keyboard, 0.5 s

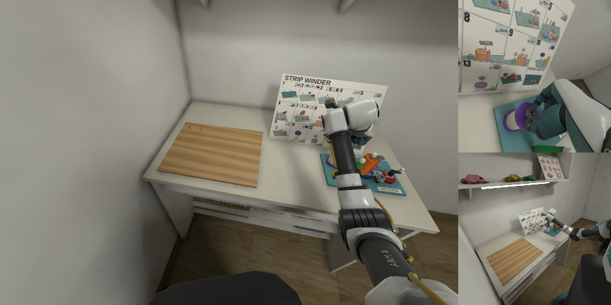R 452 482 499, -1 100 0, 83 1 55, 10, tips 15 29 124, 16 64 125, 7 43 64, -9 41 58, -21 41 52. Base. Head -8 43. Camera 598, 0 72 69, 100 0 0

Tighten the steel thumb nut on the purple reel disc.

> a1 s1 e47 x10 thumb 0 1 -1 index 0 1 1 middle 0 1 -1 ring -1 2 -2 little 0 0 -1
